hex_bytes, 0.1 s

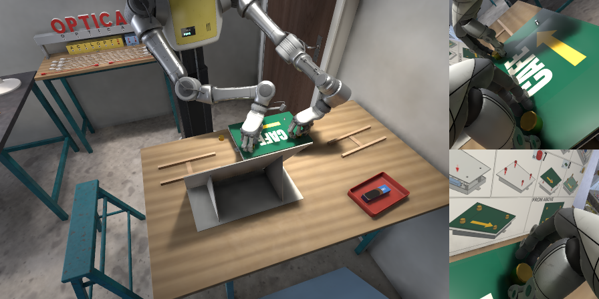R 89 740 745, 0 100 -1, -59 0 -81, 36, tips 14 25 134, 25 77 136, 7 77 135, -11 44 70. L 300 739 809, -1 100 0, 98 1 19, 35, tips 14 -25 134, 26 -76 136, 7 -77 135, -11 -43 71. Base. Camera 819, -3 71 70, 100 4 0

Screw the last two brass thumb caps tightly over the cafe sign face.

7DC7FE7BB8008017E3A2480080080080080080080080080080080080081E8187A87E97FA764A6980580E7FF8007F28008007F37FF800800800800800800
